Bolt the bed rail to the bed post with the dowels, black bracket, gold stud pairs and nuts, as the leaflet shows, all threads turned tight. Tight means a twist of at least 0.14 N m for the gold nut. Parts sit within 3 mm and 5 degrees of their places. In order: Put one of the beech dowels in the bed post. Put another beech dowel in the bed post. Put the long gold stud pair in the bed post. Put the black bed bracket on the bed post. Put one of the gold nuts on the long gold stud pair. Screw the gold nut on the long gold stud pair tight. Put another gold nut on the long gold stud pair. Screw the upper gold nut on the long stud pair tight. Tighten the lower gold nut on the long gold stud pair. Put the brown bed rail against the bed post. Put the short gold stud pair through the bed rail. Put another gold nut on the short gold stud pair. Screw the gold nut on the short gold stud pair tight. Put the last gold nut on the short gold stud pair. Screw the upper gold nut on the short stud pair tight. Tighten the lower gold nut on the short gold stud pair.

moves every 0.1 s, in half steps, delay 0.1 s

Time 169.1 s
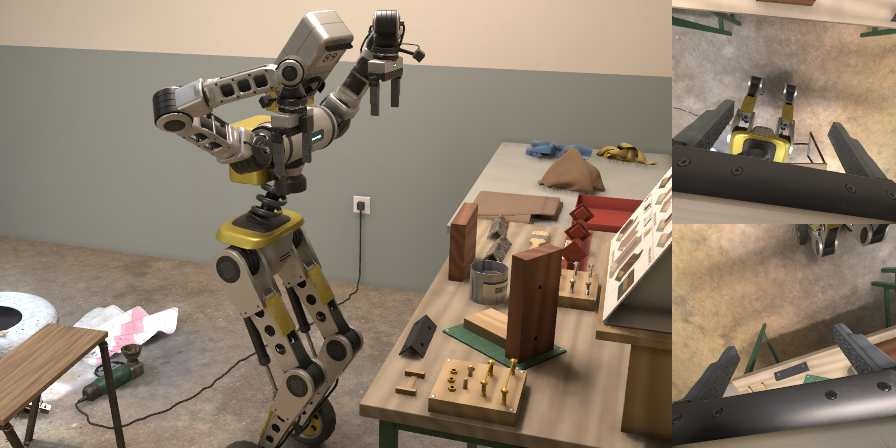C519 R474626705500600500547500588110e406594714 L530608773500600500452500412110e533573843

hold
R500494500 L500494500
R500480500e500480500 L500480500e500482500
R500464500e500464500 L500464500e500464500
R500454500e500454500 L500454500e500456500
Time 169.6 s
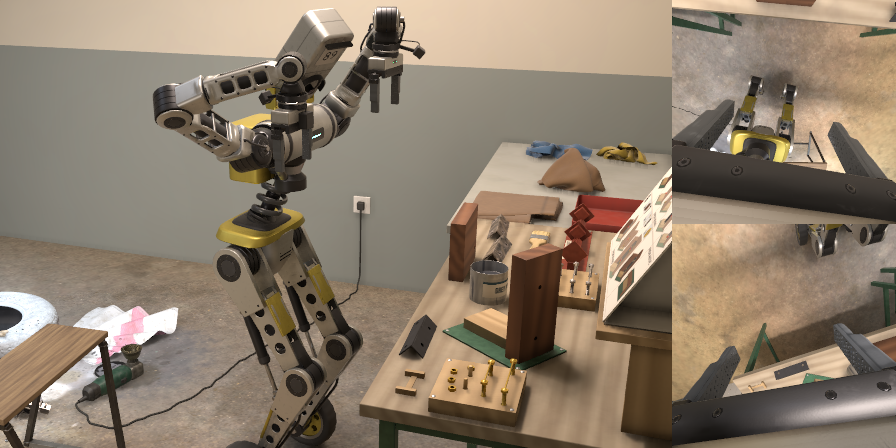C519 R474623705500600500547500588110e407593714 L530605773500600500452500412110e533571842

R500454500e501456501 L500454500e499458499
R500460500e500460500 L500460500e500460500
R500474500e497470497 L500474500e503466503
hold
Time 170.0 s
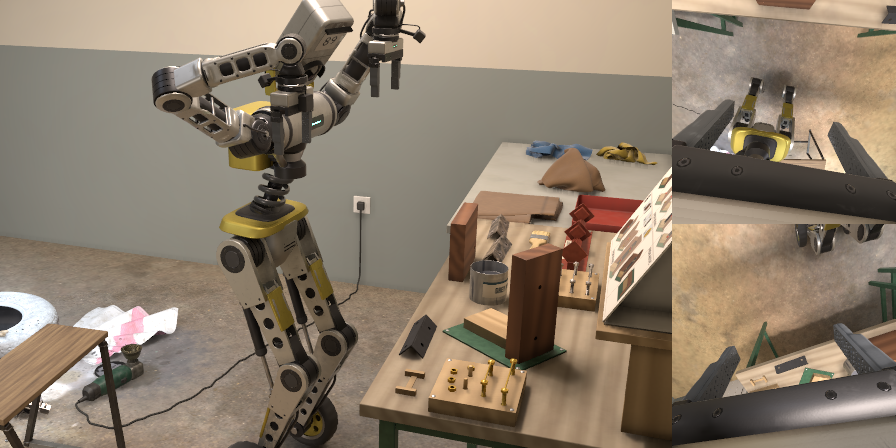C519 R474614705500600500547500588110e407583714 L530596773500600500452500412110e533562842

R500500500
hold
hold
hold
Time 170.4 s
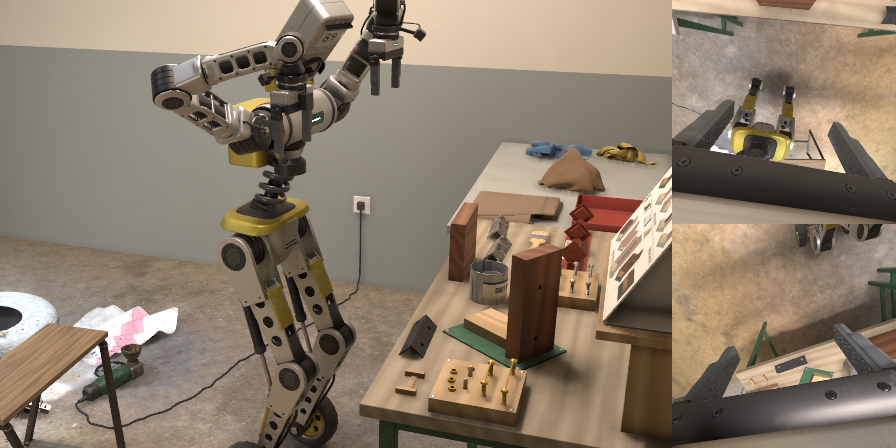C519 R474614705500600500547500588110e406582714 L530596773500600500452500412110e533560843

B500500498
B500500492
B500500483
B500500473
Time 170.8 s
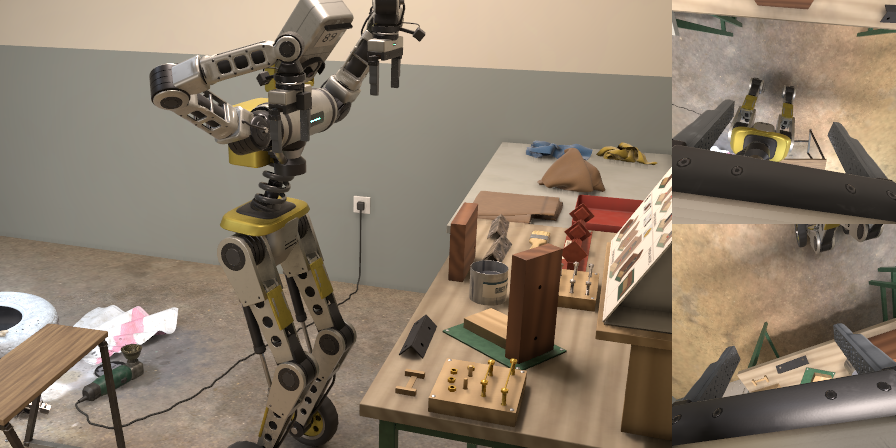C519 R473614705500600500549500587110e405582715 L529595772500600500451500413110e533560842

L499500499 B500500463
R497500500 B500500454
B500500446
B500500439
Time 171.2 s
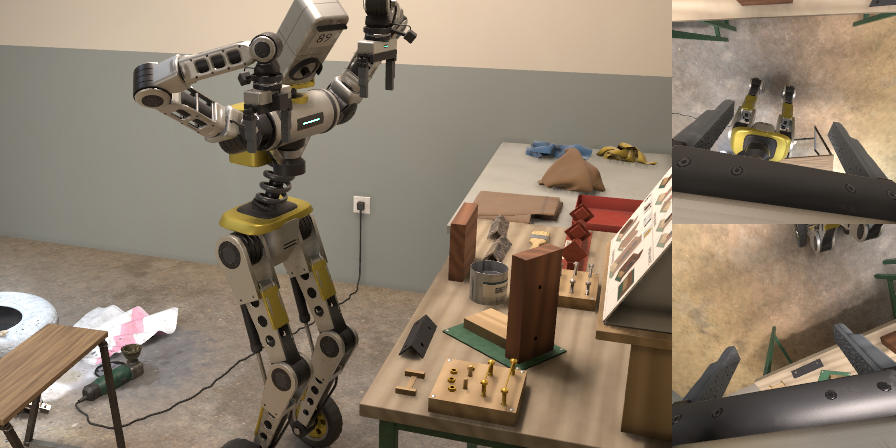C519 R459614704500600500559500581110e395582721 L523595764500600500441500419110e535560834

B500500433
B500500428
L498500499 B500500423
R498500499 B500500420
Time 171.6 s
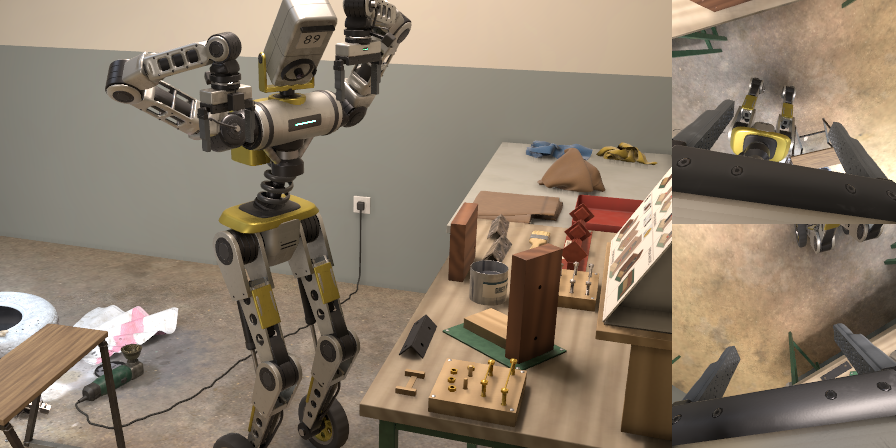C519 R435614706500600500574500567110e376582735 L510595752500600500426500433110e536560818

B500500419
B500500419
B500500419
B500500421
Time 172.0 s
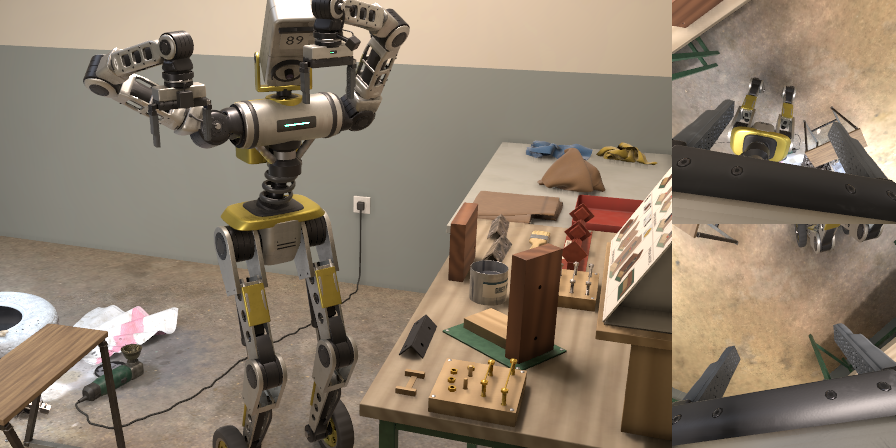C519 R408614716500600500588500547110e358582757 L492596742500600500412500453110e534560800

B500500424
B500500429
B500500434
B500500440
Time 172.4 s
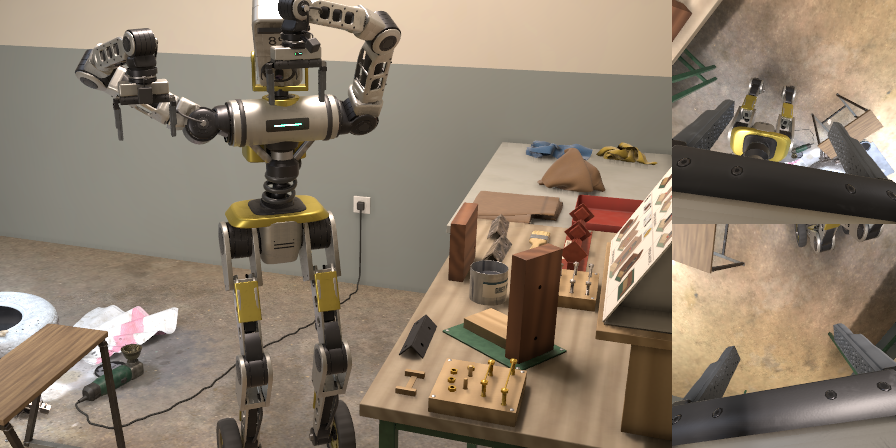C519 R386614729500600500596500527110e346582782 L473595736500600500403500474110e527560783

R502500500 B500500447
L502500500 B500500456
B500500465
B500500474
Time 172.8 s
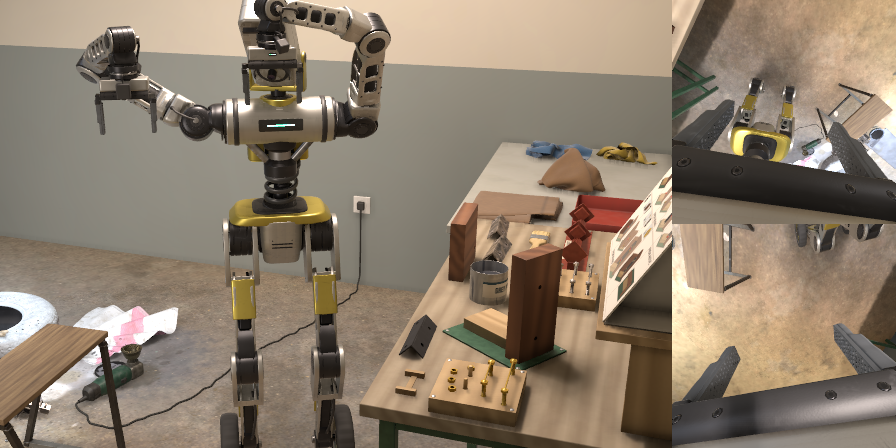C519 R373614741500600500599500512110e342582801 L461595735500600500401500489110e520560773

B500500484
R502500498 L502500500
B504500499
B510500500
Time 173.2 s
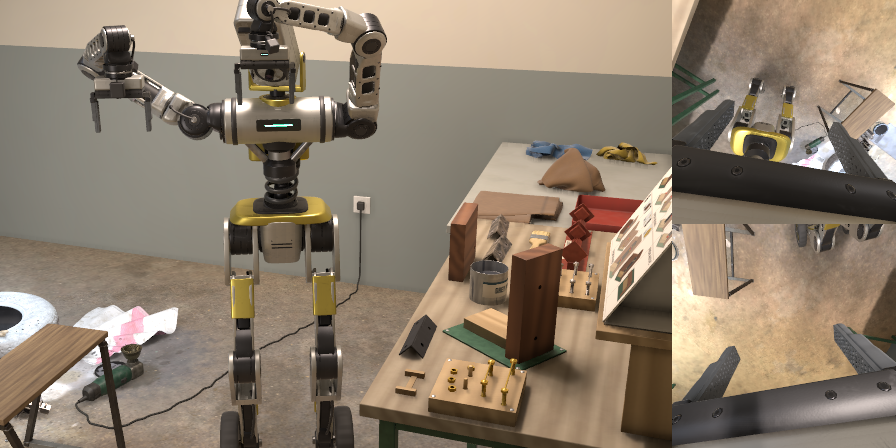C519 R370614745500600500600500508110e341582807 L458595735500600500400500493110e518560769

B517500500
B524500500
B532500500
B538500500
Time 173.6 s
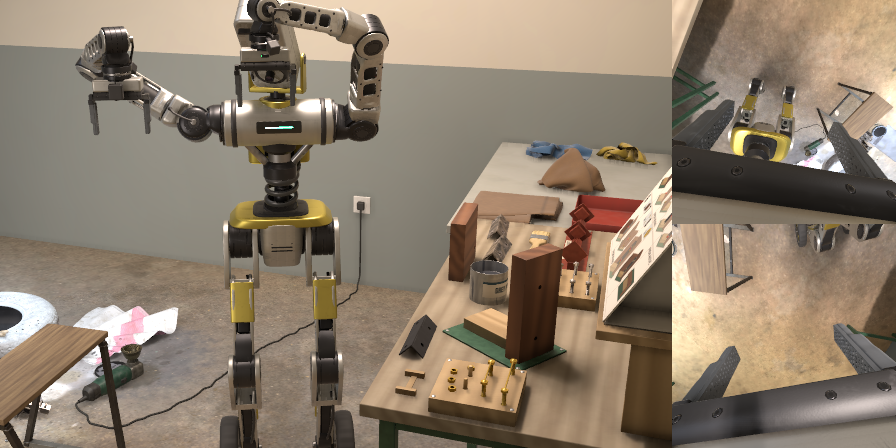C519 R371614737500600500600500508110e342582800 L458595727500600500400500493110e518560763

B544500500
B550500500
B555500500
B559500500
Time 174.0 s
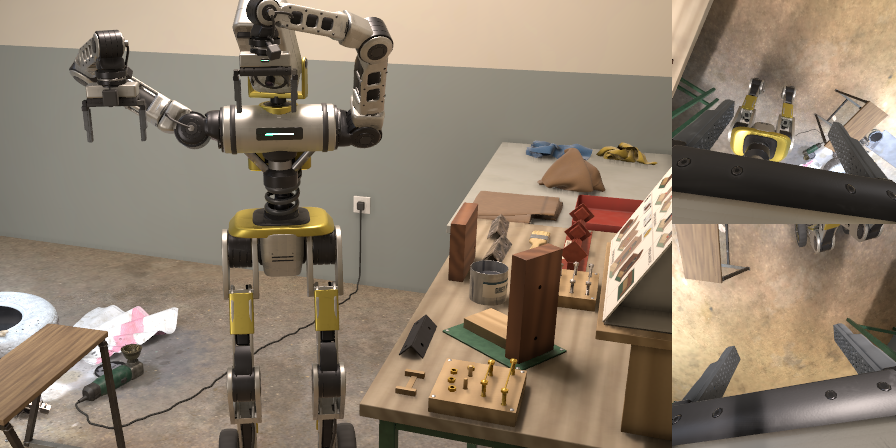C519 R372614717500600500600500508110e343582782 L460595707500600500400500493110e520560744

B563500500
B566500500
B569500500
B571500500
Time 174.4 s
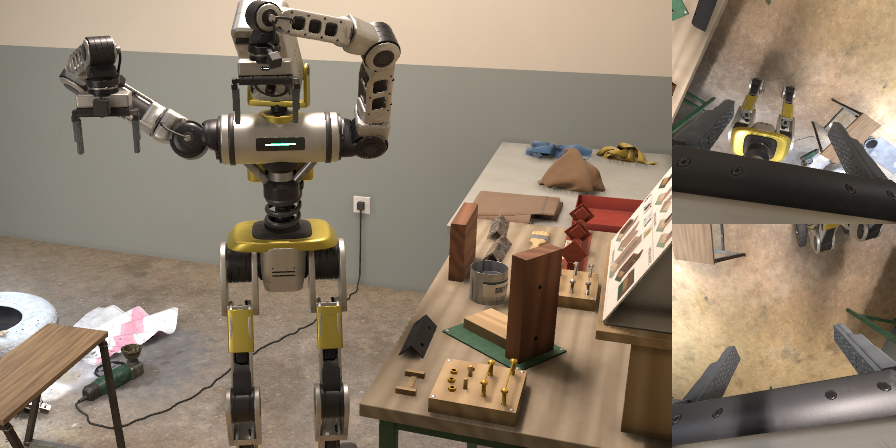C519 R375614689500600500600500508110e345582755 L462595679500600500400500493110e522560718

L500500500 B572500500
B573500500
B573500500
B572500500
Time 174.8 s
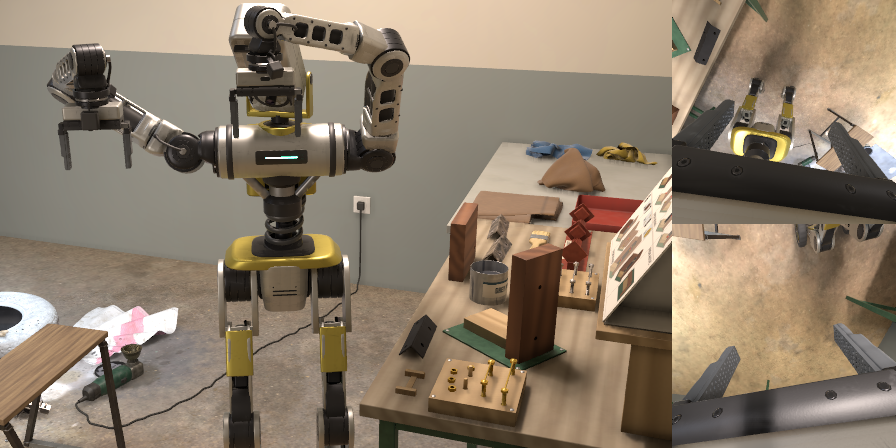C519 R377614658500600500600500508110e348582724 L464595648500600500400500493110e524560687

B570500500
B568500500
B565500500
B561500500
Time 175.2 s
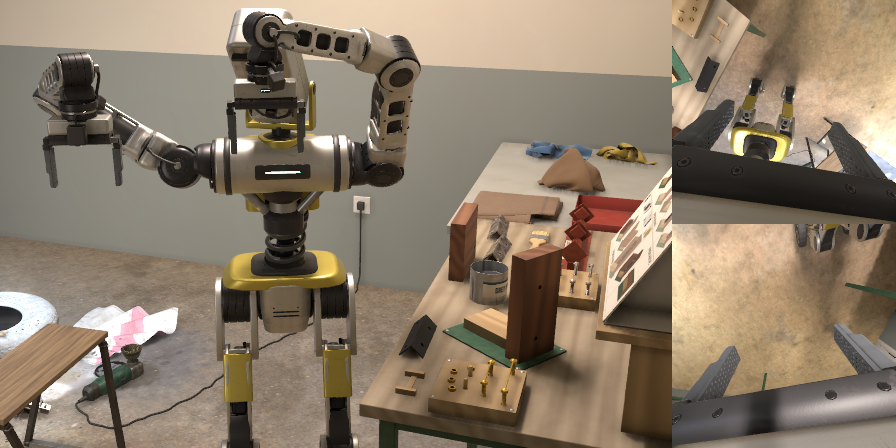C519 R379614628500600500600500508110e350582693 L467595618500600500400500493110e527560656

B557500500
B552500500
B547500500
B541500500
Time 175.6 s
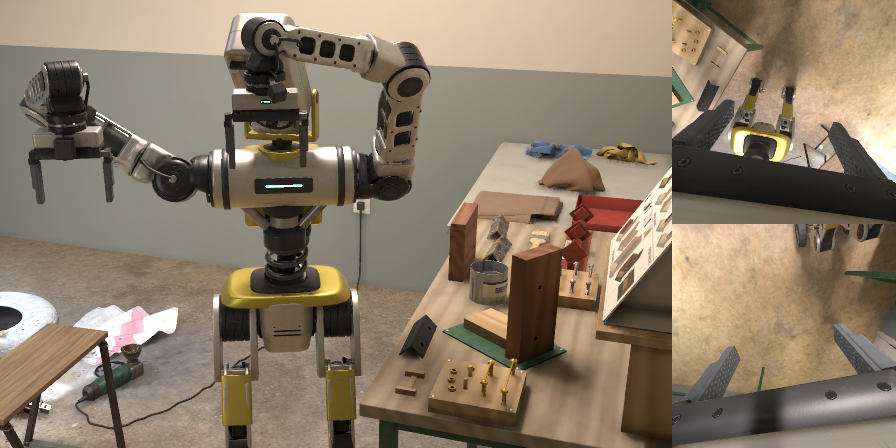C519 R381614604500600500600500508110e352582668 L469596594500600500400500493110e529560631

B534500500
B528500501
B521500501
B514500500
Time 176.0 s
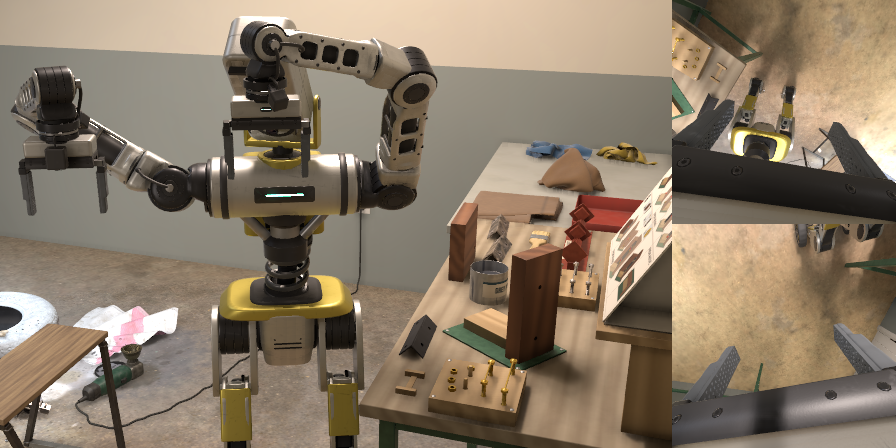C519 R382614590500600500600500508110e353582653 L470595580500600500400500492110e530560616

hold
B501500502
B500500509
B500500517
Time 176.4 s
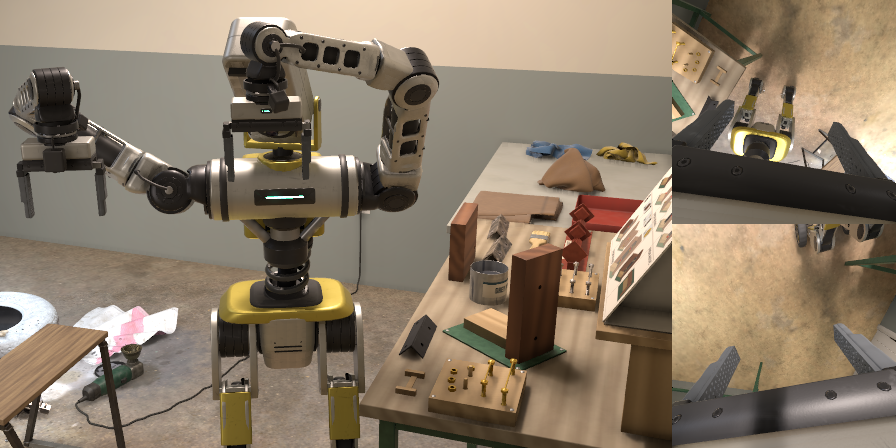C519 R383614587500600500600500509110e353582649 L470595578500600500400500492110e530560612

B501500526
R502500500 B501500534
B500500541
L502500500 B500500548
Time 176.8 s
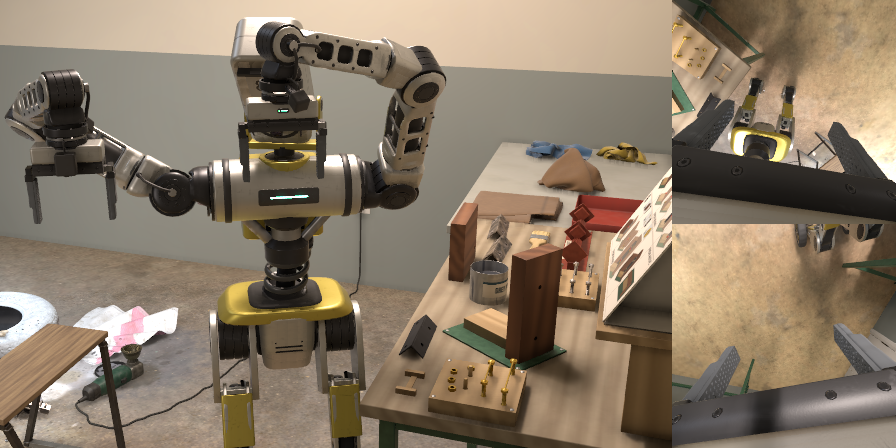C519 R390614580500600500599500517110e355582640 L478595578500600500401500484110e534560617

B500500554
R502500498 B500500561
B500500566
B500500571
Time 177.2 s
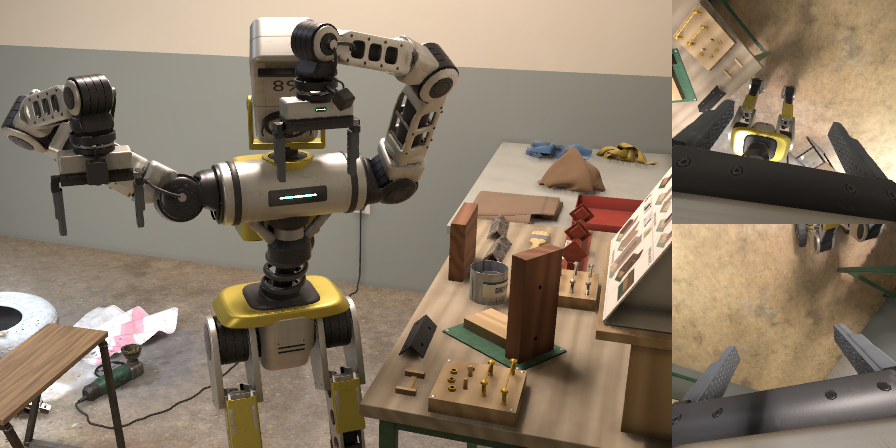C519 R405614567500600500594500533110e360581622 L492595580500600500406500467110e541560628

B500500575
B500500578
L502500500 B500500581
B500500583
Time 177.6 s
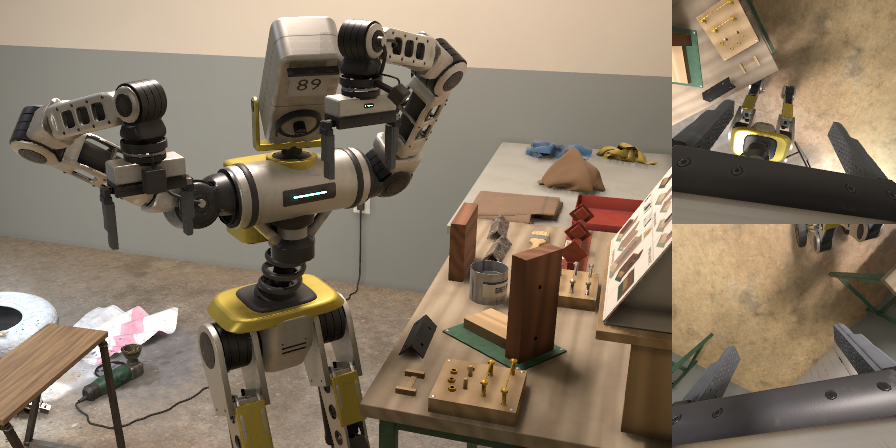C519 R429614555500600500584500554110e372581599 L510595587500600500415500447110e547560644

B500500584
B500500583
B500500582
B500500581
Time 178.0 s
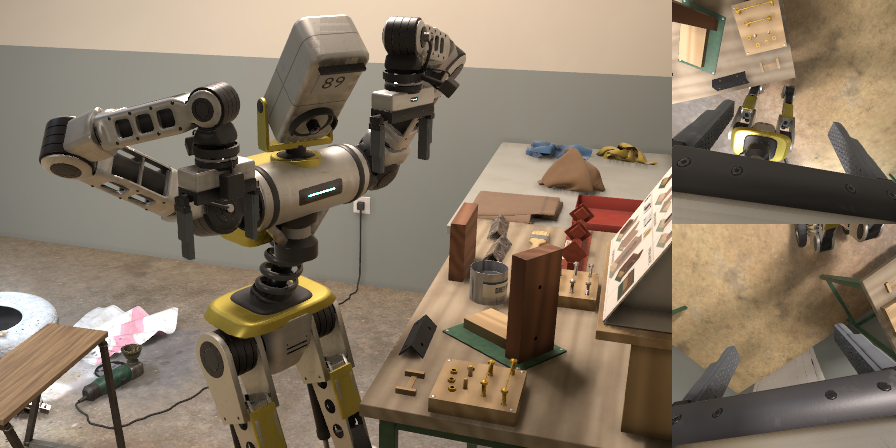C519 R457614547500600500568500573110e391581576 L528595600500600500431500427110e549560663

B500500579
B500500576
B500500572
B500500567
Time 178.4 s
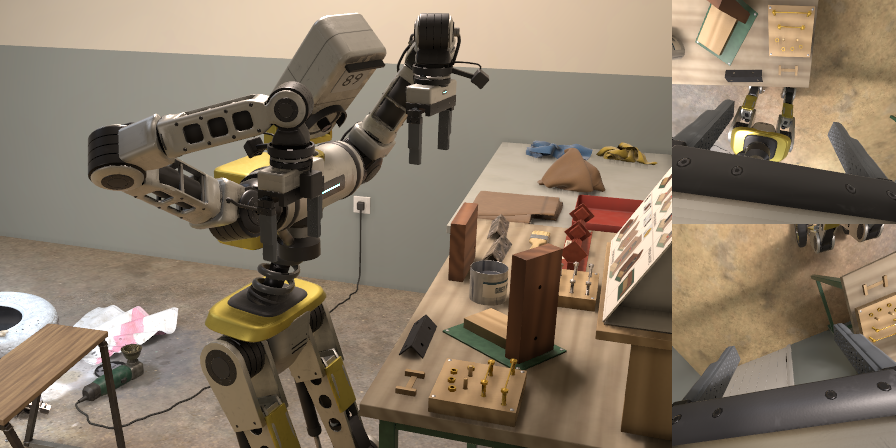C519 R484614547500600500549500587110e414581560 L541595615500600500450500413110e547560682

B500500561
B500500555
L499500498 B500500549
B500500542
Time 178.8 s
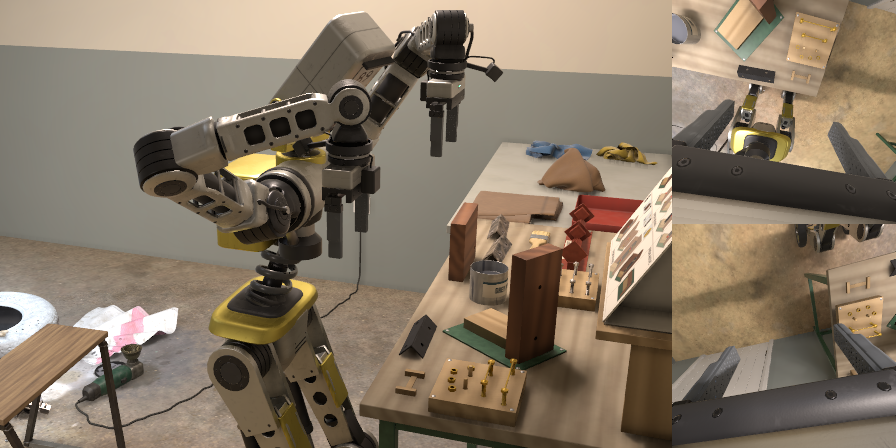C519 R505614552500600500533500594110e434581551 L549595628500600500466500406110e542560696

R499500498 B500500534
B500500526
R497500499 B500500519
B500500511
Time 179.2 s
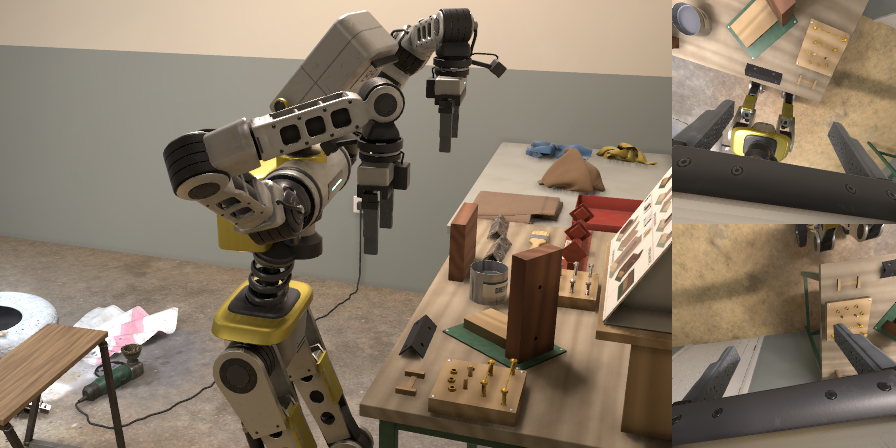C519 R515614555500600500524500597110e446581547 L552595635500600500476500403110e538560703

L499500498
hold
hold
hold
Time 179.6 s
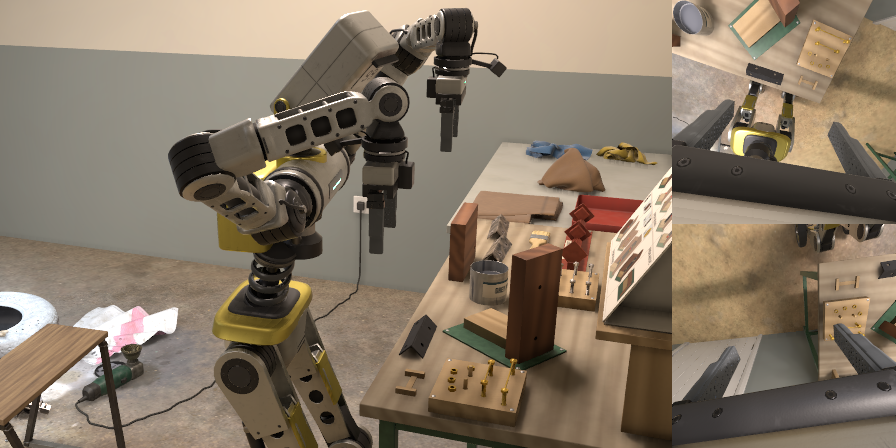C519 R516614556500600500523500597110e448582547 L552595636500600500477500403110e537560704

hold
E500494
E500476
E500446
E500413
E547429
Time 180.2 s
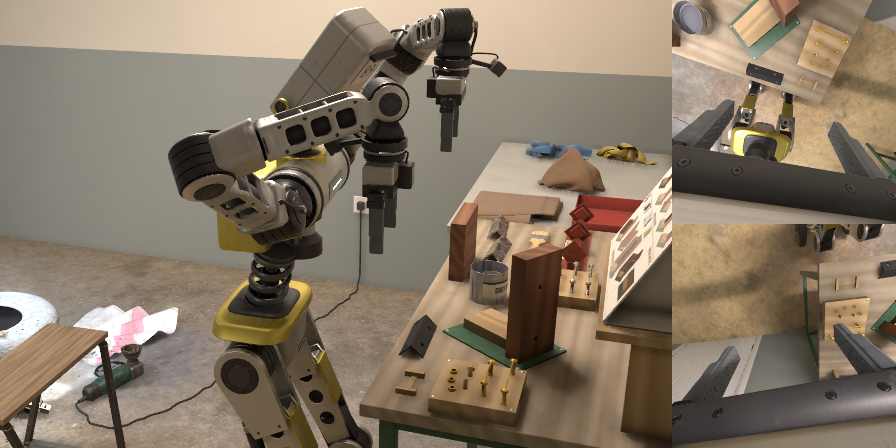C519 R516614556500600500523500597110e448582547 L552595636500600500477500403110e537560704

E596457
E624496
E591551
E549587
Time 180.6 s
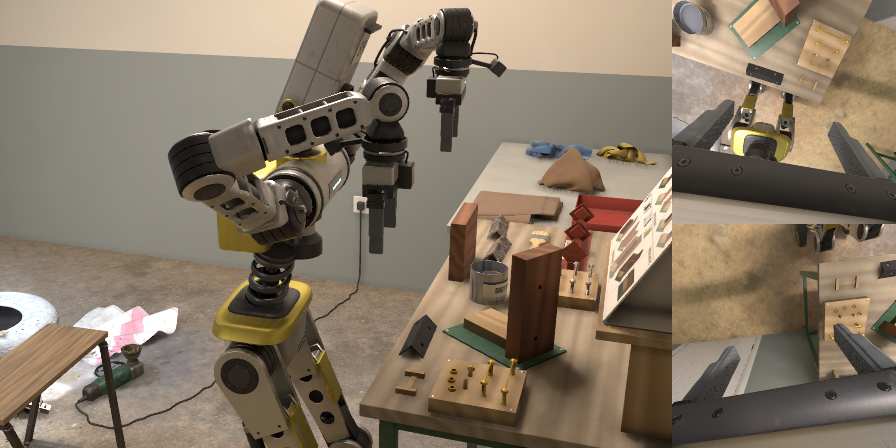C519 R516614556500600500523500597110e448582547 L552595636500600500477500403110e537560704

E517598
E505579
E501548
hold
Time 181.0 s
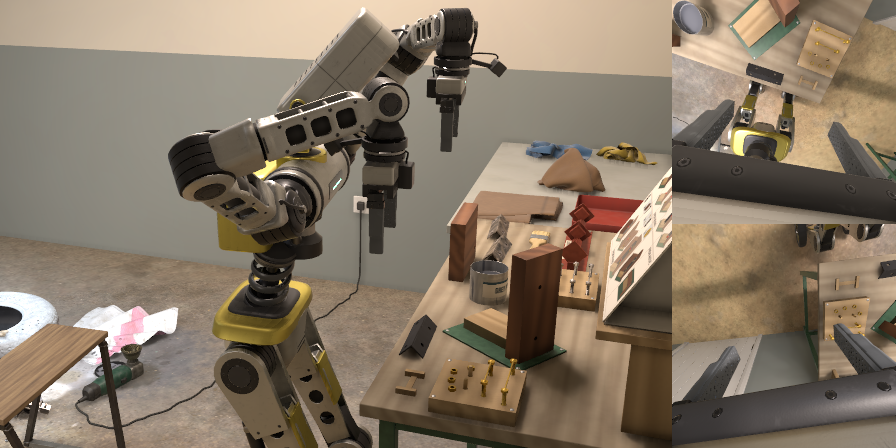C519 R516614556500600500523500597110e448582547 L552595636500600500477500403110e537560704

hold
hold
hold
hold
hold
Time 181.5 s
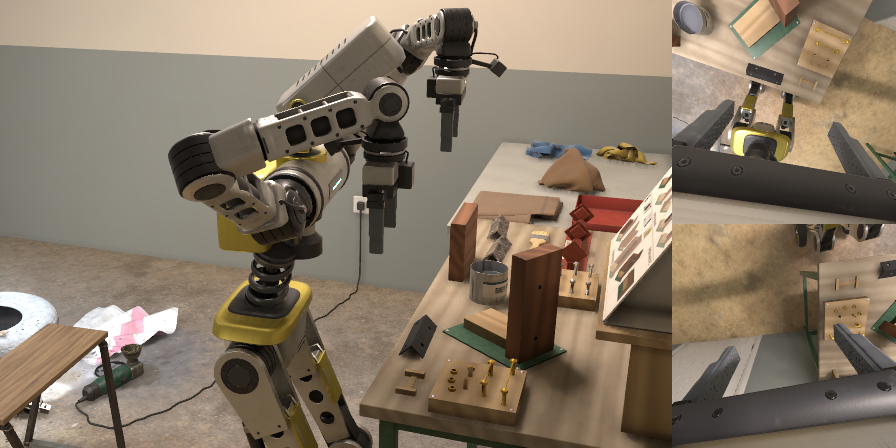C519 R516614556500600500523500597110e448582547 L552595636500600500477500403110e537560704

R510494506512514492500 L502522494498518500460
R524488511525530479500 L505546488494540498460
R541478514541546468500 L509568482490562496460
R551468518555556464500 L511578478488578497460e547536516
